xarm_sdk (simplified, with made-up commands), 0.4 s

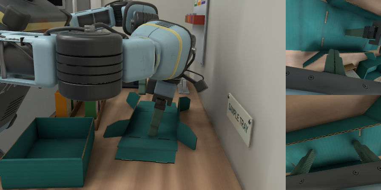R 492 -65 855, -23 1 -97, -5 -100 0, 95. L 451 58 910, 0 -41 -91, -6 -91 41, 0. Base. Camera 500 -756 1124, -5 96 -27, 100 6 2
right.set_servo_cartesian([492.0, -65.2, 855.4, -180.0, 13.6, -2.8])
right.set_gripper_position(735)
left.set_servo_cartesian([451.3, 58.3, 910.1, 156.1, -1.2, -3.4])
left.set_gripper_position(0)
base.move(0.0, 0.0, 0.0)

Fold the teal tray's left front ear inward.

right.set_servo_cartesian([492.1, -65.4, 833.4, -180.1, 14.0, -2.8])
right.set_gripper_position(737)
left.set_servo_cartesian([386.8, 96.5, 918.2, 154.8, 11.5, -6.6])
left.set_gripper_position(39)
base.move(0.0, 0.1, 0.0)
